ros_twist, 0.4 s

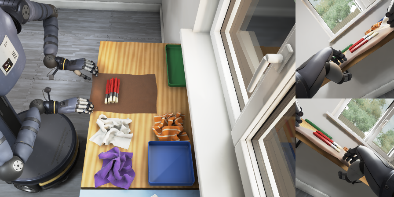R 419 -10 753, 68 18 -71, 69 19 70, 41, tips 15 21 124, 21 76 125, 4 78 125, -12 76 122, -28 78 109. L 386 200 752, 70 4 -71, -71 -3 -70, 44, tips 15 -19 124, 21 -77 126, 4 -78 125, -13 -77 122, -27 -78 109. Base. Camera 755 -698 1846, -4 59 -80, 99 14 5

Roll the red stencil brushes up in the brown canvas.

right_twist: {linear: {x: 0.007, y: 0.000, z: 0.007}, angular: {x: 0.00, y: 0.00, z: 0.00}}
right_gripper: {position: 0.032}
right_thumb: {thumb_x: 0.000, thumb_y: 0.019, thumb_z: -0.001}
right_index: {index_x: 0.000, index_y: -0.014, index_z: -0.001}
right_middle: {middle_x: 0.000, middle_y: -0.018, middle_z: -0.001}
right_ring: {ring_x: 0.000, ring_y: -0.010, ring_z: 0.000}
right_little: {little_x: 0.000, little_y: -0.015, little_z: 0.000}
left_twist: {linear: {x: 0.010, y: 0.002, z: 0.008}, angular: {x: 0.00, y: 0.00, z: 0.00}}
left_gripper: {position: 0.032}
left_thumb: {thumb_x: 0.000, thumb_y: -0.010, thumb_z: 0.000}
left_index: {index_x: 0.000, index_y: 0.012, index_z: 0.000}
left_middle: {middle_x: 0.000, middle_y: 0.017, middle_z: 0.000}
left_ring: {ring_x: 0.000, ring_y: 0.013, ring_z: 0.000}
left_little: {little_x: 0.000, little_y: 0.011, little_z: 0.000}
cmd_vel: {linear: {x: 0.000, y: 0.000}, angular: {z: 0.000}}
